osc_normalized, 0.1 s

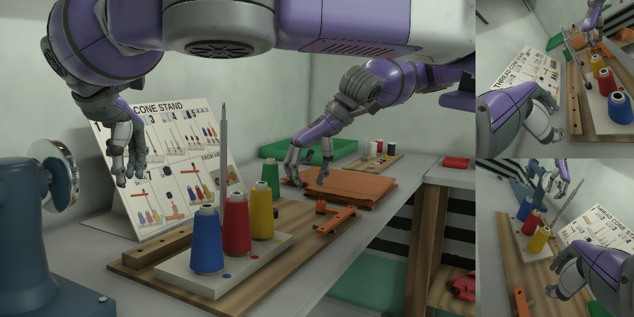R 414 -77 125, 0 0 -100, 77 64 0, 30, tips 15 24 124, 24 70 126, 7 70 125, -10 40 66. L 576 273 182, 0 0 -100, -42 91 0, 35, tips 15 -22 124, 24 -72 125, 6 -72 125, -10 -40 66. Base. Camera 41 734 360, 55 -81 -21, -82 -57 1

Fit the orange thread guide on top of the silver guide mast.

[0.032, -0.138, -0.066, 0.000, 0.000, 0.000, 0.36, 0.000, 0.000, 0.000, 0.000, 0.000, 0.000, 0.000, 0.000, 0.000, 0.000, 0.000, 0.000, 0.000, 0.000, 0.000, 0.000, 0.000, 0.000, 0.26, 0.000, 0.000, 0.000, 0.000, 0.000, 0.000, 0.000, 0.000, 0.000, 0.000, 0.000, 0.000, 0.000, 0.000, 0.000]
